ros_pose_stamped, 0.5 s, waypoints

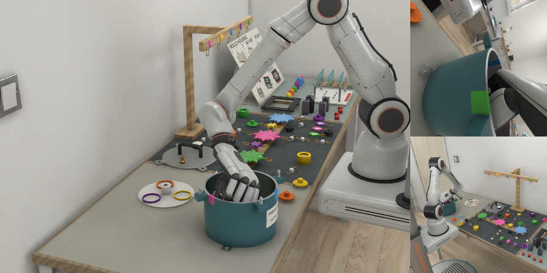R 373 373 47, 14 53 -83, -97 26 0, 31, tips 21 30 176, 21 104 178, 9 62 103, -14 57 89, -31 56 83. Base. Camera -167 1509 790, 43 -82 -37, -89 -46 -3
pose: {position: {x: 0.3733, y: 0.3726, z: 0.0474}, orientation: {x: -0.583, y: 0.760, z: 0.176, w: 0.228}}
gripper: {position: 0.0314}
thumb: {thumb_x: 0.0211, thumb_y: 0.0300, thumb_z: 0.1763}
index: {index_x: 0.0213, index_y: 0.1036, index_z: 0.1777}
middle: {middle_x: 0.0085, middle_y: 0.0619, middle_z: 0.1032}
ring: {ring_x: -0.0139, ring_y: 0.0567, ring_z: 0.0895}
little: {little_x: -0.0306, little_y: 0.0555, little_z: 0.0829}
base: {forward: 0.0000, left: 0.0000, turn_left: 0.000}

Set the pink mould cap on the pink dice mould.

pose: {position: {x: 0.3782, y: 0.3616, z: 0.1603}, orientation: {x: -0.598, y: 0.742, z: 0.173, w: 0.248}}
gripper: {position: 0.0312}
thumb: {thumb_x: 0.0214, thumb_y: 0.0301, thumb_z: 0.1763}
index: {index_x: 0.0212, index_y: 0.1030, index_z: 0.1777}
middle: {middle_x: 0.0086, middle_y: 0.0620, middle_z: 0.1056}
ring: {ring_x: -0.0139, ring_y: 0.0572, ring_z: 0.0940}
little: {little_x: -0.0299, little_y: 0.0556, little_z: 0.0843}
base: {forward: 0.0000, left: -0.0002, turn_left: 0.000}
